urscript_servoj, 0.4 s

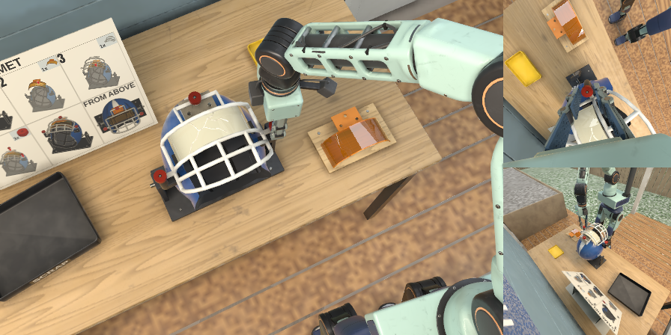R joints 0 37 31 99 -24 50 -42, 495 204 1000, 0 1 -100, -99 11 0, 31. Torso joints 434. Base. Camera 115 367 1976, 30 -9 -95, -29 -96 0
servoj([-0.0053, 0.6456, 0.5447, 1.7324, -0.4110, 0.8764, -0.7339])
rq_move(197)
set_torso([0.434])
set_base([0.000, 0.000, 0.0000])

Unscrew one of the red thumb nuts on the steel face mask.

servoj([-0.1149, 0.6111, 0.3953, 1.7356, -0.2961, 0.8485, -0.2058])
rq_move(255)
set_base([0.000, 0.000, -0.0001])
